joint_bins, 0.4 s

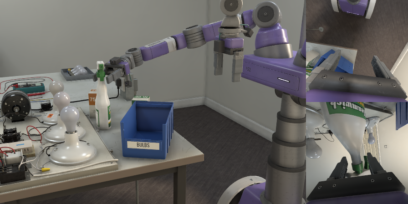R joints 46 92 72 47 -12 30 -95, 744 -250 201, 80 56 -22, -57 82 1, 60. L joints -14 30 -4 115 -27 43 32, 414 115 260, 0 0 -100, 0 100 0, 94. Torso joints 303. Camera 1054 1058 518, -35 -89 -30, -93 37 -1

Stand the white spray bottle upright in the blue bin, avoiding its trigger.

128 128 128 128 128 128 128 1 128 128 128 128 128 128 128 255 128
